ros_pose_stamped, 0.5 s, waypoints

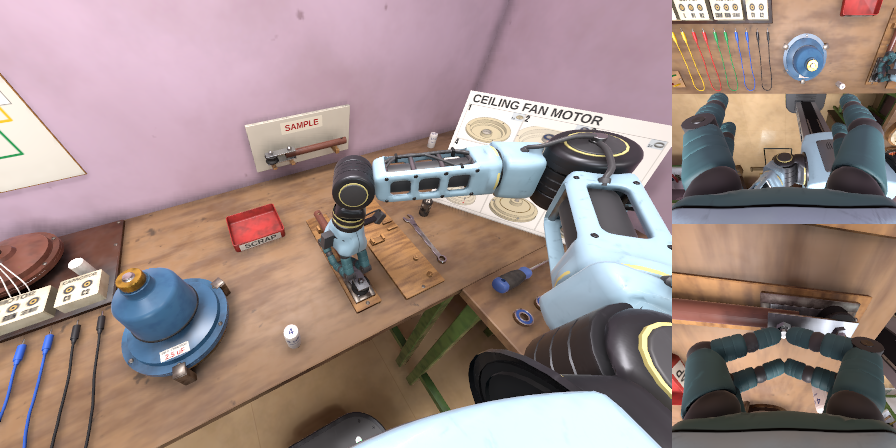R 404 -178 43, -2 9 -100, -99 -13 0, 3, tips 19 -10 108, 19 10 108, -19 6 108, -19 -6 108. L 412 241 459, 0 0 -100, 0 -100 0, 112, tips 19 66 131, 19 -66 131, -19 -66 131, -19 66 131. Base. Head -25 47. Camera 125 -34 516, 62 -29 -73, -42 -91 0
right_pose: {position: {x: 0.4045, y: -0.1779, z: 0.0428}, orientation: {x: -0.752, y: 0.658, z: 0.034, w: 0.027}}
right_gripper: {position: 0.0033}
right_thumb: {thumb_x: 0.0186, thumb_y: -0.0099, thumb_z: 0.1084}
right_index: {index_x: 0.0186, index_y: 0.0096, index_z: 0.1085}
right_middle: {middle_x: -0.0186, middle_y: 0.0062, middle_z: 0.1076}
right_ring: {ring_x: -0.0186, ring_y: -0.0062, ring_z: 0.1075}
left_pose: {position: {x: 0.4118, y: 0.2405, z: 0.4593}, orientation: {x: 1.000, y: 0.000, z: -0.001, w: 0.000}}
left_gripper: {position: 0.1117}
left_thumb: {thumb_x: 0.0186, thumb_y: 0.0661, thumb_z: 0.1310}
left_index: {index_x: 0.0186, index_y: -0.0661, index_z: 0.1310}
left_middle: {middle_x: -0.0186, middle_y: -0.0661, middle_z: 0.1310}
left_ring: {ring_x: -0.0186, ring_y: 0.0661, ring_z: 0.1310}
base: {forward: 0.0000, left: 0.0000, turn_left: 0.000}
head: {pan: -0.436, tilt: 0.821}

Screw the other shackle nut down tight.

right_pose: {position: {x: 0.4262, y: -0.1907, z: 0.0421}, orientation: {x: -0.169, y: 0.985, z: 0.008, w: 0.042}}
right_gripper: {position: 0.0000}
right_thumb: {thumb_x: 0.0186, thumb_y: -0.0043, thumb_z: 0.1049}
right_index: {index_x: 0.0186, index_y: 0.0007, index_z: 0.1025}
right_middle: {middle_x: -0.0186, middle_y: -0.0001, middle_z: 0.1032}
right_ring: {ring_x: -0.0186, ring_y: 0.0000, ring_z: 0.1031}
left_pose: {position: {x: 0.4120, y: 0.2405, z: 0.4592}, orientation: {x: 1.000, y: 0.000, z: 0.000, w: 0.000}}
base: {forward: 0.0001, left: 0.0000, turn_left: 0.000}
